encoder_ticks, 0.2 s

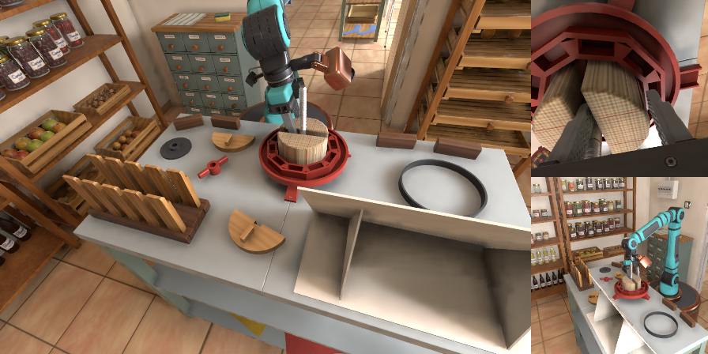R joints 8 -2 109 16 70 -80, 642 -27 107, 11 24 -96, -92 40 0, 58. Camera 1179 -123 508, -68 0 -74, 11 99 -10
2142,2022,3285,2226,2843,1142,58

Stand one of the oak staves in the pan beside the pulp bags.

2144,2017,3257,2224,2874,1150,58
